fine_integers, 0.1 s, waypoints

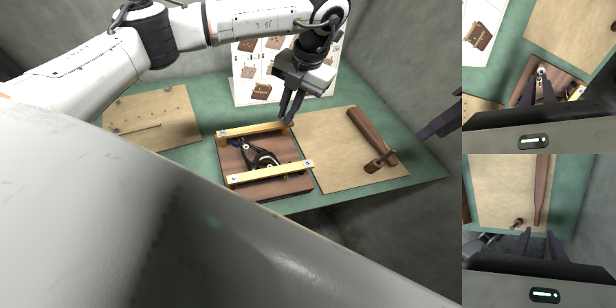R 630 -298 163, 0 0 -100, 61 -79 0, 44. L 531 61 141, 0 0 -100, -24 -97 0, 16. Base. Head 28 59. Camera 130 31 540, 46 24 -86, 46 -89 0
62966,-29789,16279,29684,10167,-58,4397,53125,6099,14134,31162,-3782,-54,1602,0,0,0,4829,10303

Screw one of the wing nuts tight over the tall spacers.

62957,-29727,16303,29688,10166,-56,4397,53342,5922,14096,31120,-4000,8,0,2,3,-2,4826,10303
